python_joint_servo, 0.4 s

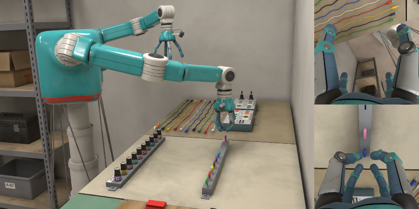R joints 67 37 -63 42 78 -81 -93, 605 -334 82, 0 0 -100, -34 94 0, 24, tips 0 -19 123, 18 0 123, 0 19 123, -19 0 123. L joints 94 41 -64 90 -80 101 -19, 459 108 341, 0 0 -100, 0 -100 0, 126, tips 0 73 123, 73 0 123, 0 -73 123, -73 0 123. Torso joints 517. Base. Camera 185 -1582 498, 12 97 -23, 99 -13 -5
right.servo_j([1.177, 0.639, -1.095, 0.727, 1.362, -1.412, -1.629])
right.gripper.move(0.024)
right.move_thumb(0.000, -0.019, 0.123)
right.move_index(0.018, 0.000, 0.123)
right.move_middle(0.000, 0.019, 0.123)
right.move_ring(-0.019, 0.000, 0.123)
left.servo_j([1.638, 0.715, -1.115, 1.579, -1.395, 1.769, -0.338])
left.gripper.move(0.126)
left.move_thumb(0.000, 0.073, 0.123)
left.move_index(0.073, 0.000, 0.123)
left.move_middle(0.000, -0.073, 0.123)
left.move_ring(-0.073, 0.000, 0.123)
torso.move(0.517)
base.move(0.000, 0.000, 0.000)

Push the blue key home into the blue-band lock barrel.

right.servo_j([1.186, 0.608, -1.097, 0.658, 1.356, -1.399, -1.665])
left.servo_j([1.637, 0.714, -1.115, 1.578, -1.395, 1.768, -0.339])
